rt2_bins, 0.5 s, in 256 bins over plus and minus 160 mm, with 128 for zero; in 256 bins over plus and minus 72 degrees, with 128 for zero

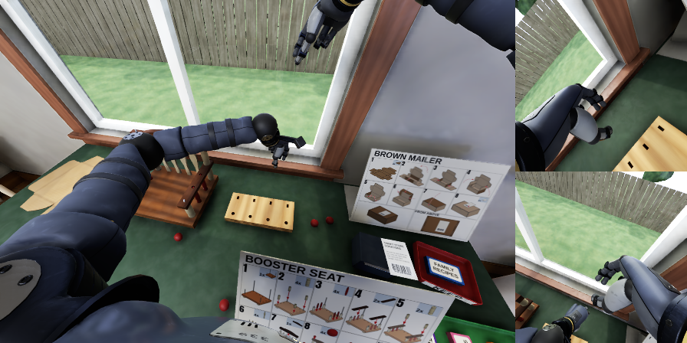R 646 72 551, -1 39 -92, 99 11 3, 26, tips 15 26 124, 24 67 125, 6 67 125, -10 40 66, -21 39 60. L 614 86 210, -5 -1 -100, -97 23 4, 41, tips 15 -19 124, 24 -75 126, 7 -75 126, -10 -40 66, -22 -39 59. Base. Head 17 47. Camera 126 23 678, 65 20 -74, 29 -96 0

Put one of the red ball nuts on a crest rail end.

0 128 128 128 128 128 128 186 128 128 128 128 128 128 128 128 128 128 128 128 128 128 128 124 36 95 128 127 121 147 128 128 128 128 128 128 128 128 128 128 128 128 128 128 128 128 128 128 128 128
